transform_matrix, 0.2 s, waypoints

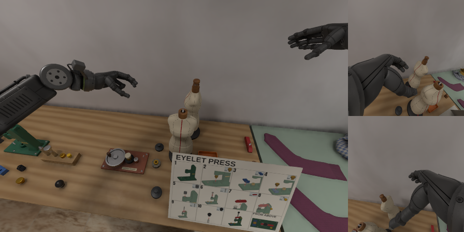R 561 -298 555, 11 80 -59, 99 -14 0, 81, tips 13 -22 96, 18 101 97, 4 102 98, -11 102 95, -24 98 78. L 531 191 413, -8 -83 -56, -100 9 0, 54, tips 12 -6 105, 20 -72 105, 5 -72 105, -8 -34 55, -18 -33 50. Base. Camera 132 7 709, 69 5 -72, 8 -100 0
right matrix: 0.079 0.990 0.114 0.561 0.583 -0.138 0.801 -0.298 0.809 0.003 -0.588 0.555; gripper: 0.081; thumb: 0.013 -0.022 0.096; index: 0.018 0.101 0.097; middle: 0.004 0.102 0.098; ring: -0.011 0.102 0.095; little: -0.024 0.098 0.078
left matrix: -0.051 -0.996 -0.077 0.531 -0.554 0.092 -0.827 0.191 0.831 0.000 -0.557 0.413; gripper: 0.054; thumb: 0.012 -0.006 0.105; index: 0.020 -0.072 0.105; middle: 0.005 -0.072 0.105; ring: -0.008 -0.034 0.055; little: -0.018 -0.033 0.050
base: 0.000 0.000 0.000

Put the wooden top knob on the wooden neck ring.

right matrix: 0.078 0.990 0.114 0.560 0.584 -0.138 0.800 -0.296 0.808 0.004 -0.589 0.556; index: 0.018 0.102 0.097; little: -0.024 0.099 0.078
left matrix: -0.052 -0.996 -0.076 0.531 -0.553 0.092 -0.828 0.192 0.831 -0.001 -0.556 0.413; thumb: 0.012 -0.005 0.105; index: 0.020 -0.073 0.105; little: -0.018 -0.033 0.049
base: 0.016 -0.013 0.030
